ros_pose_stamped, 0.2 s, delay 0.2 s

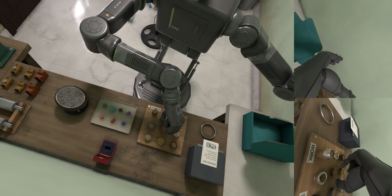R 503 133 47, 49 -15 -86, 32 95 3, 21, tips 15 22 124, 15 72 126, 6 43 74, -10 40 66, -22 39 59. L 358 385 378, 85 -51 10, -51 -77 38, 96, tips 15 12 123, 21 -106 124, 4 -106 125, -13 -107 122, -28 -104 102. Camera 686 82 685, -38 -11 -92, -48 87 9
right_pose: {position: {x: 0.5027, y: 0.1335, z: 0.0467}, orientation: {x: 0.161, y: 0.950, z: -0.032, w: 0.264}}
right_gripper: {position: 0.0205}
right_thumb: {thumb_x: 0.0146, thumb_y: 0.0219, thumb_z: 0.1241}
right_index: {index_x: 0.0154, index_y: 0.0717, index_z: 0.1256}
right_middle: {middle_x: 0.0061, middle_y: 0.0431, middle_z: 0.0738}
right_ring: {ring_x: -0.0100, ring_y: 0.0399, ring_z: 0.0664}
right_little: {little_x: -0.0215, little_y: 0.0394, little_z: 0.0592}
left_pose: {position: {x: 0.3583, y: 0.3847, z: 0.3778}, orientation: {x: 0.670, y: -0.050, z: 0.662, w: 0.333}}
left_gripper: {position: 0.0960}
left_thumb: {thumb_x: 0.0150, thumb_y: 0.0119, thumb_z: 0.1231}
left_index: {index_x: 0.0211, index_y: -0.1056, index_z: 0.1242}
left_middle: {middle_x: 0.0040, middle_y: -0.1062, middle_z: 0.1253}
left_ring: {ring_x: -0.0126, ring_y: -0.1069, ring_z: 0.1215}
left_little: {little_x: -0.0282, little_y: -0.1043, little_z: 0.1022}

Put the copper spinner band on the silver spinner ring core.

right_pose: {position: {x: 0.5017, y: 0.1335, z: 0.0278}, orientation: {x: 0.160, y: 0.952, z: -0.030, w: 0.259}}
right_gripper: {position: 0.0204}
right_thumb: {thumb_x: 0.0147, thumb_y: 0.0217, thumb_z: 0.1242}
right_index: {index_x: 0.0152, index_y: 0.0719, index_z: 0.1256}
right_middle: {middle_x: 0.0060, middle_y: 0.0431, middle_z: 0.0739}
right_ring: {ring_x: -0.0101, ring_y: 0.0399, ring_z: 0.0665}
right_little: {little_x: -0.0213, little_y: 0.0394, little_z: 0.0593}
left_pose: {position: {x: 0.3584, y: 0.3848, z: 0.3780}, orientation: {x: 0.670, y: -0.051, z: 0.662, w: 0.333}}
